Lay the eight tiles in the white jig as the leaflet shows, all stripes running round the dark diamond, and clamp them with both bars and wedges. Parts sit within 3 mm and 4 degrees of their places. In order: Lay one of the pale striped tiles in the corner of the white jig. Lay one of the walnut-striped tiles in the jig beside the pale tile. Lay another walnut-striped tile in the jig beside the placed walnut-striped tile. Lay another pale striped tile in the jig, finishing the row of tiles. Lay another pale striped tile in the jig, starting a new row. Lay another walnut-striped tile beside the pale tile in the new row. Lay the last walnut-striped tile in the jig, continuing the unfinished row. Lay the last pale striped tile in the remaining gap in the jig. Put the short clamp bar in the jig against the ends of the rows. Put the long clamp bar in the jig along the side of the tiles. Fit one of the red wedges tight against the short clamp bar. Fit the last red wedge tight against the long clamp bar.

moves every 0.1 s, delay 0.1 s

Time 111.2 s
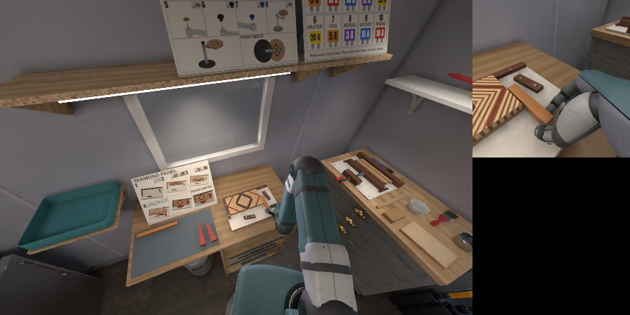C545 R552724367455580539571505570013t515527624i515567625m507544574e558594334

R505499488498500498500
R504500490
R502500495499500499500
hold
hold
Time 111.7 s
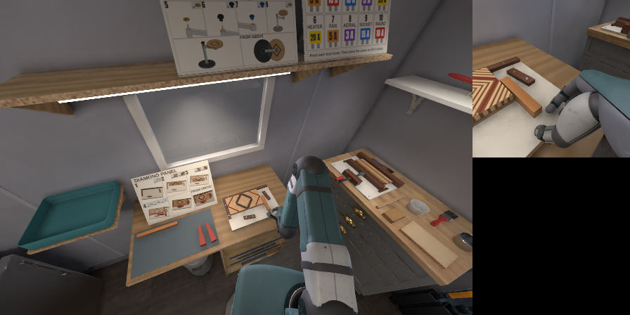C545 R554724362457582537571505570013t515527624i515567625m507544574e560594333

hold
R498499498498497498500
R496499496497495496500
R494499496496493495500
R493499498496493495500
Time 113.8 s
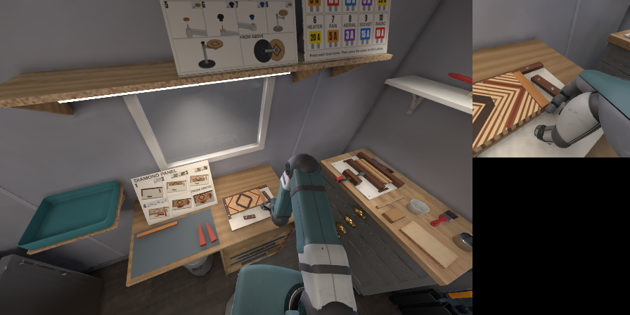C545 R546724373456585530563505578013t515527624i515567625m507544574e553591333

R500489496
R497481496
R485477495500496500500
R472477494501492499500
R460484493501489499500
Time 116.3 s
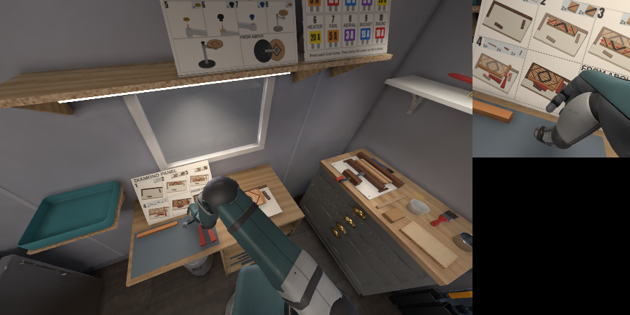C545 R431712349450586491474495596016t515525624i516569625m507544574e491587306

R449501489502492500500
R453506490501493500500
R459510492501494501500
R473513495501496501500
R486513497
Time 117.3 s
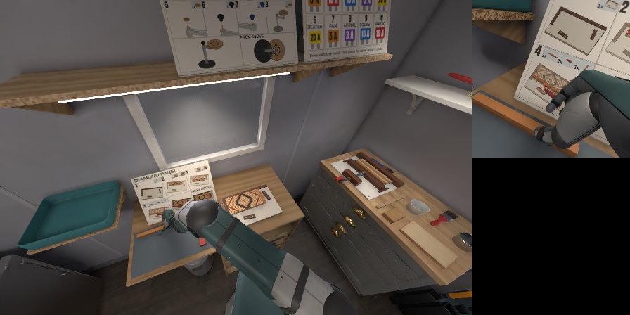C545 R401718342452586486458491590016t515525624i516569625m507544574e480602299

R500501500
R501506501
R501511501i500499500
R500516501t500504499i500495499m500500499
R500518501t500504500i500496500m499500500
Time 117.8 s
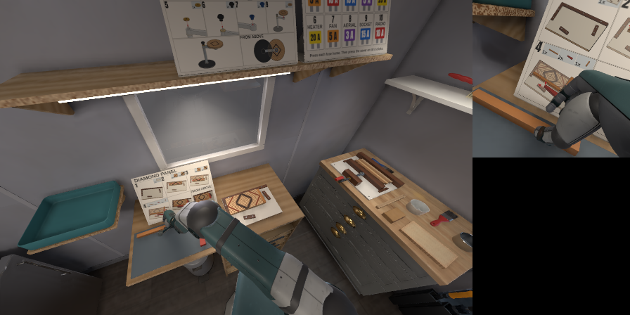C545 R401721343452586486458491590015t515525624i516568625m507544574e480605299

R500514500i500496500
R501508500t500502501i500497501m500500501
Rt500503500i500496500
Rt500503500i500496500
R500500500t500504500
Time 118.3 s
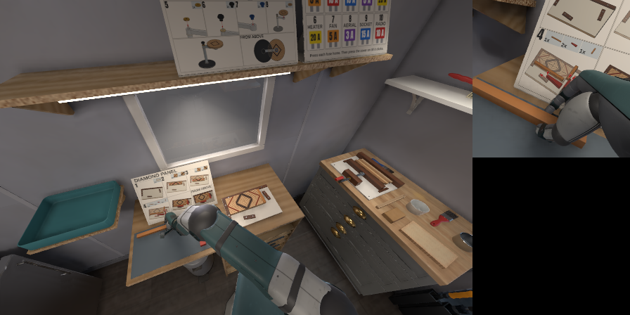C545 R401727343452586486458491590007t515530624i516562626m506544574e480611300

Rt500502500i500497499
Rt500507498i501491497m500500498
Rt501513496i502486495m500500497
Rt501514495i502485495m500500497
Rt501515495m500500497
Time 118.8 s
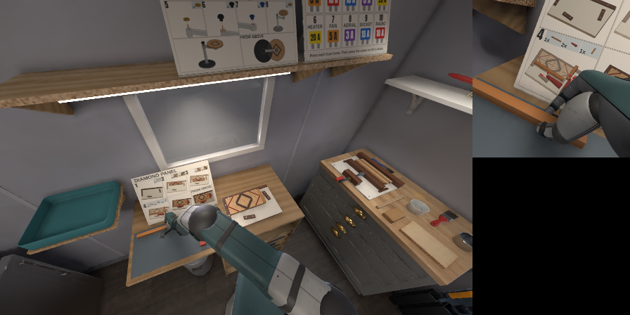C545 R401727343452586486458491590005t515532624i516560625m507544572e480611299

R500499500m500500497
R500495500m500500497
R501490500500499499500i503485495m500500497
R503480500501499498500
R506470501502498498500m500500497
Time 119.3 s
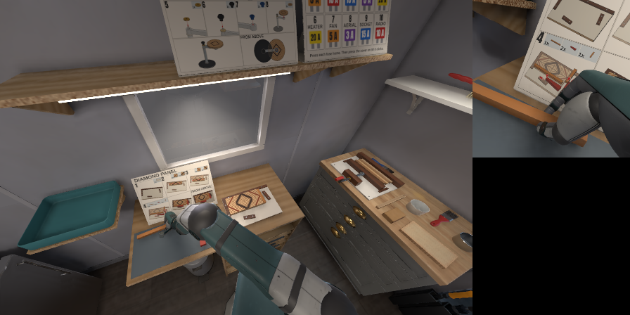C545 R402722343453587486457491590004t515532624i516560625m507544568e480606299

R515465502503498497500
R526466503504498496500t503514496m500500497
R537474504504499495500
R545483505504500495500m500501498
R550488507504501494500
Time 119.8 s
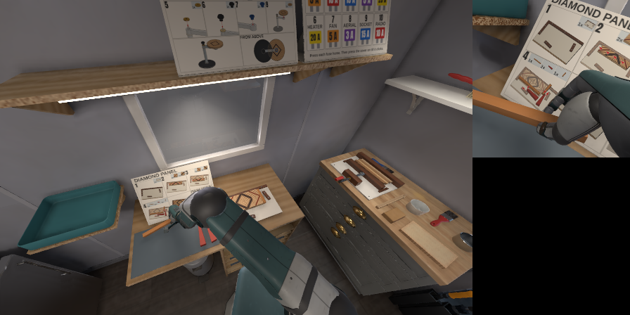C545 R418707345460591492455488588005t514532624i517559625m507545564e487586301

R551491507504501494500
R551491507504501494500
R551491507503502494500
R552491507503502494500
R552492508503502494500
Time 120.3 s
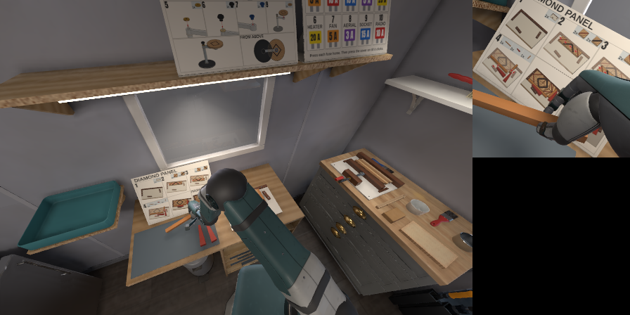C545 R443703349468595498455487588005t515532624i517559625m507545563e496576304

R552492508503502494500t504515496i501486495m500500499
R552492508503503493500
R552491508502503493500
R552492508502504494500
R552492508502504494500t502513496i502487496
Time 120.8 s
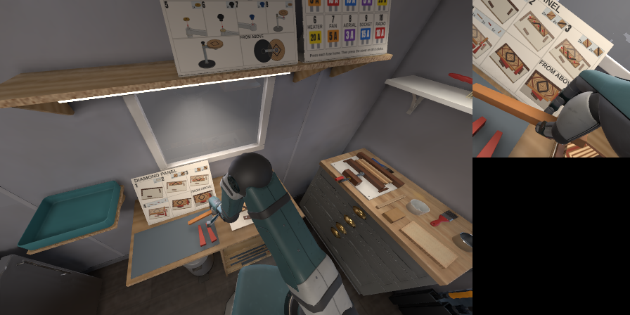C545 R475698353481598506459487590005t516532624i516559625m507545562e512565308

R552492508502504493500i502488496
R552492508502504493500t502512496
R552493508501505494500t501511496i502489496
R553493508501506494500t501511497
R553493509501506493500
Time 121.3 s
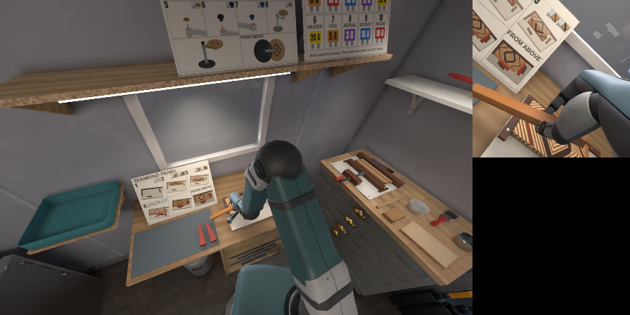C545 R500694357492599510465488593005t516532624i516559625m507545562e523560310

R552493509500505493500t502514496i502487496
R549494508500505494500t502516495i502487495
R539495507500505495500i502486495
R527497504500503497500
R514498502500501498500
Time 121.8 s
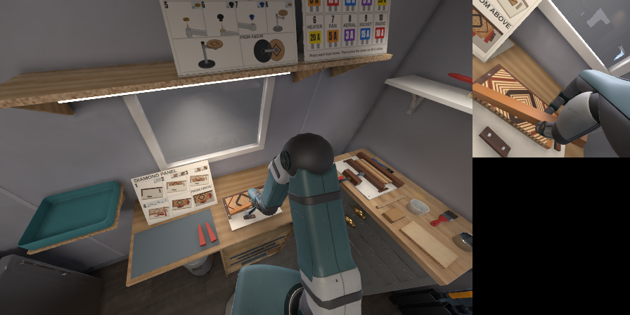C545 R524691361503599510473491596005t516532624i516559625m507545562e537555310

hold
hold
hold
R499501500
R498504499
R496507498500499500500
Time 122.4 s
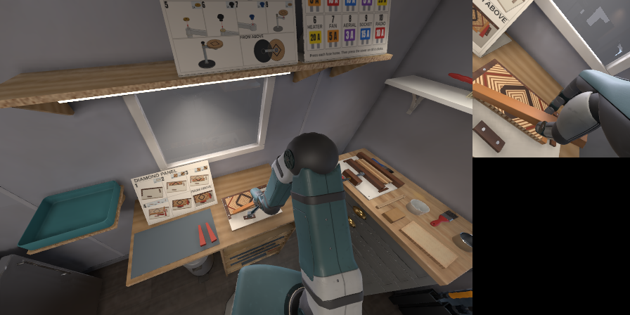C545 R526691361505599510473491596005t516532624i516559625m507545562e539555310

R494510498
R496514498500499500500
R499517500
R503517502
R507517503500500499500
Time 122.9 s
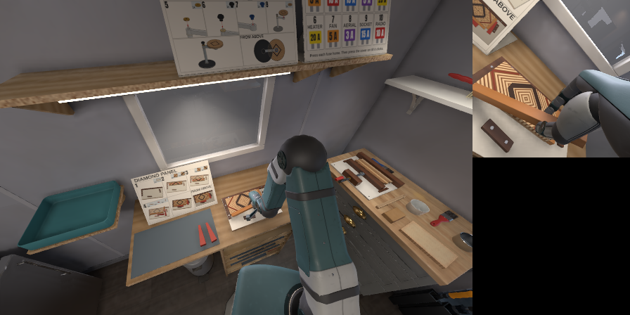C545 R525698361505599510472491596005t516532624i516559625m507545562e537562316

R511518504501500498500
R513519505501500497500t500515495
R513520505
R511520505501500498500
R510521505501500498500
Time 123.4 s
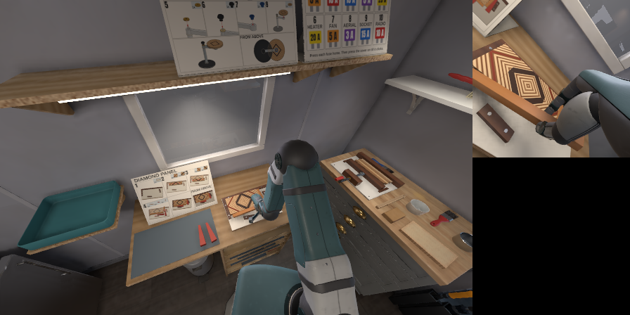C545 R530708363508599511472492596005t516532624i516559625m507545562e539570322

R509522504500500498500
R507521503
R505518503501500499500
R504516503
R502513501
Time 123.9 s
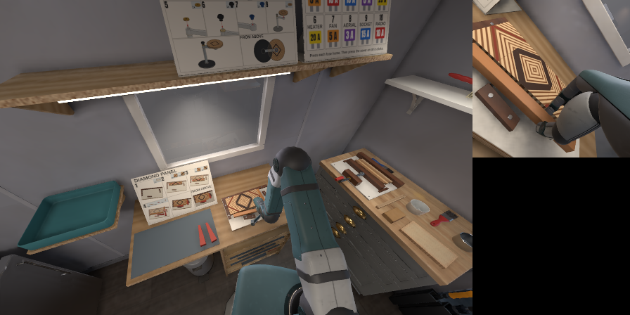C545 R534720365511599512472492596005t516532624i516559625m507545562e541583330

R498509499500500501500
R495505498499501502500
R492503496499501503500
R491501496499501503500
R494500497499501502500t501512496i502488496
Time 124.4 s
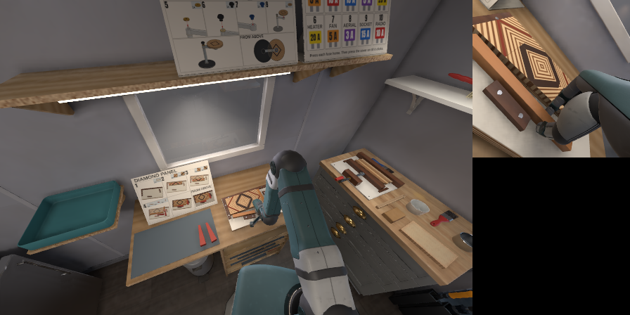C545 R532724364508599511473491596005t515532624i516560625m507545562e539585330

R497500498t501509498i501491498
Rt501503499i501497499
Rt501499500i500501500
Rt501497500i500502499
Rt501495500i500504499
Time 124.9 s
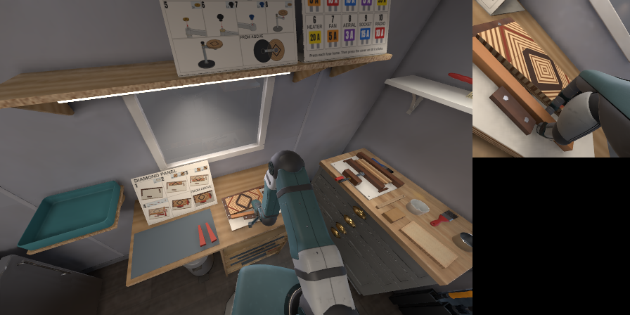C545 R530724364507599510474492596007t514531624i516561626m507545562e538585330

Rt500496500
Rt500498500i500503500m500500501
Rm500499505
Ri500502500m500498507
R500499500501500500500m500498508
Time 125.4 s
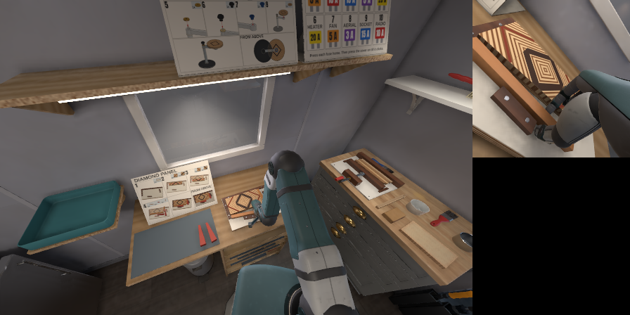C545 R530724364507599510474492596013t515527624i516566625m507545564e538585330

R500499499503500500500m499500504
R500499498508499501500m499501504
R500498497514499501500t500501500i500501500m500501503
R500497497517499501500t500505499i500497499m500500502
R500497497518499502500t500499500i499502500m500500502
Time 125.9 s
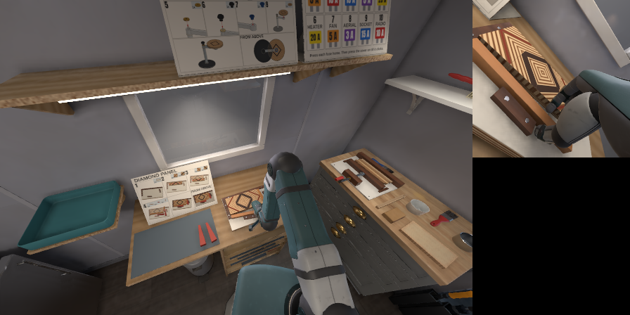C545 R530723363506597522473480594013t515527624i516568625m506544573e538589332

R500497498518500502500m500500501
R499498500516500503500t500496501i500502501
R498499504511500502500
R498500508506500501500
R497500511
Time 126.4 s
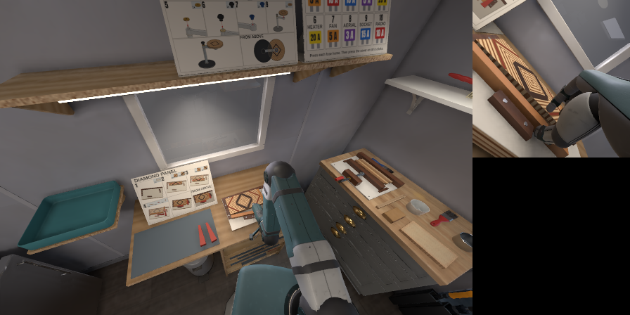C545 R530721364502587549474453584015t515526624i515569625m506544574e537602335

R497500512
R498500510
R498500507
R499499504
hold
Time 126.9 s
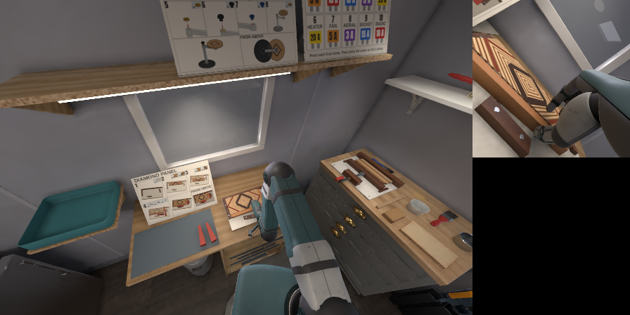C545 R528721370501586551474452583016t515525625i516569625m506544574e537602335

hold
hold
R500498499
R500495497500500500500
R497487495499499499500
R492480493499496496500t500499500
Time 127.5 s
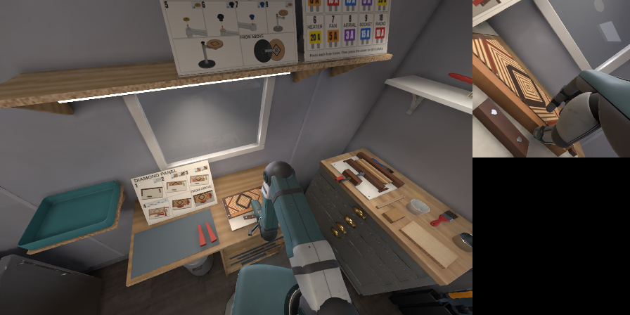C545 R529720369501586551474452583016t515525625i516569625m506544574e537601334

R483481488498492493500
R473486484497488490500i500501500
R467492481498485489500
R466497480498485490500t500499500
R466500479498485490500
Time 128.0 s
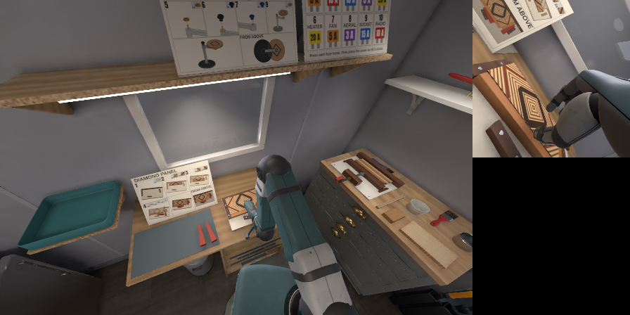C545 R516712361506587548450461577017t515524625i516570625m506544574e525588328

R466500479499484490500t500499500i499501500
R465500479499484490500
R466500480499484490500t500499500
R466500480499484491500i500501500
R467500479500484491500t500499500
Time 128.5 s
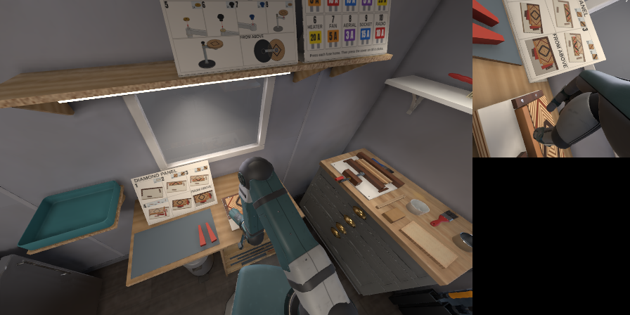C545 R500712351508587548425473561019t515523625i515571625m506544574e514584322

R467500479500484491500
R467500479500484491500t500499500i500501500
R467500479501484491500
R467500479501483491500t500499500i500501500
R468500479502483491500
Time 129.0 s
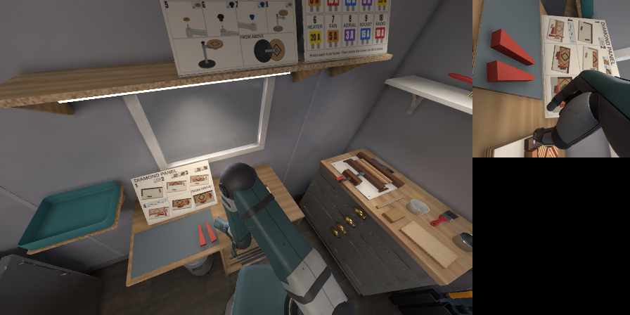C545 R482712340508585552407488534020t515522625i515572625m506544574e502580312

R468500479502484492500t501498500i500501500
R467500479502484492500
R468501479502484492500i500501500
R469506479502484492500t500499500
R471510480502485492500
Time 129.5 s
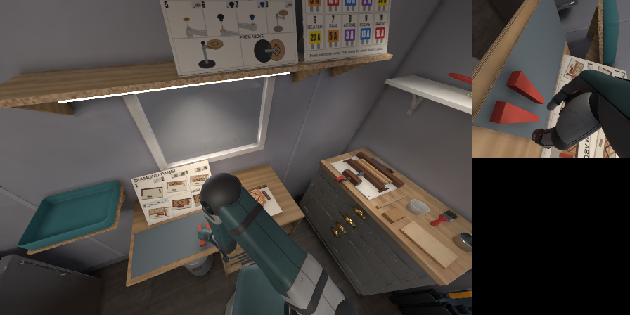C545 R463712329504581558400505500023t515520625i515573626m506544574e490578299

R479512485502488494500
R487512491502492496500
R494508495
hold
hold
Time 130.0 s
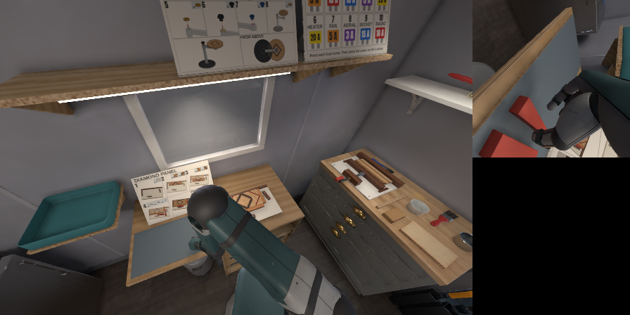C545 R455718323502579561402514485023t515520625i515573626m506544574e486581296

hold
hold
R500505500
R500512500499501500500
R500517500
R500518500t500506500i500495500
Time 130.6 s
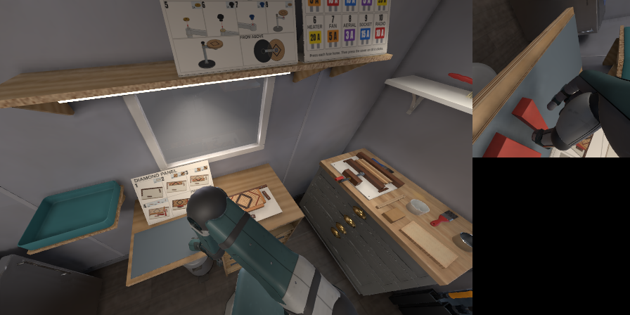C545 R455720323502580561402514485023t515520625i515573626m506544574e485584297

R500514499
R500507500t500506500i500494500
R500503500t500502500i500497500
Rt500504499i500495499m500500499
Rt500509498i501490498m500500497
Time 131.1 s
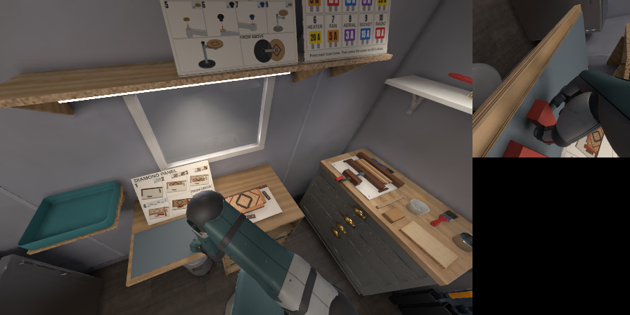C545 R455726323502580560402514486014t515526625i515568626m506544574e483590298

Rt501513496i502487496
Rm500500497
Rt501513497i502488497m500500497
Rt501512497i501488497m500500497
Rm500500497
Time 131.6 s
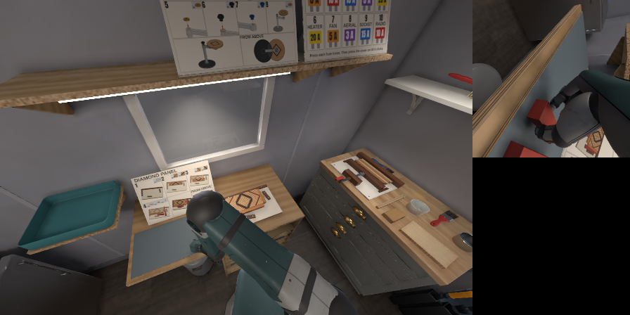C545 R455726323502580560402514486011t515528624i516566625m506544570e483590298

R500498500m500500497
R501496500500500499500
R501488500499499497500m500500497
R502480501499498495500
R508472504499497491500
